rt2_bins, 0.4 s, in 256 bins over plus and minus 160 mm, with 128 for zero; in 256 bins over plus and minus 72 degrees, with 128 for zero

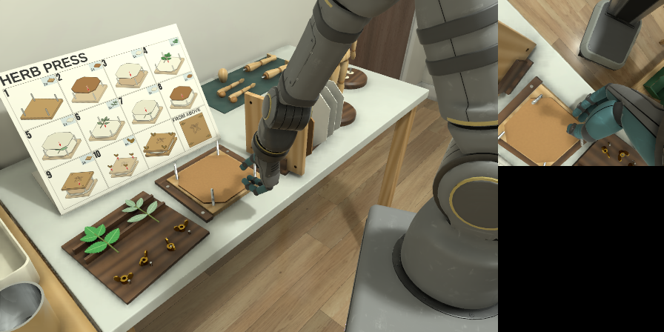R 415 -170 85, 77 -36 -53, -46 26 -85, 13, tips 13 26 105, 18 52 105, 4 52 105. Base. Camera 186 409 586, 29 -74 -61, -94 -34 -2

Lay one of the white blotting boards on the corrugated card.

0 127 129 130 128 128 128 214 128 128 128 128 128 128 128 128 128 128 128 128
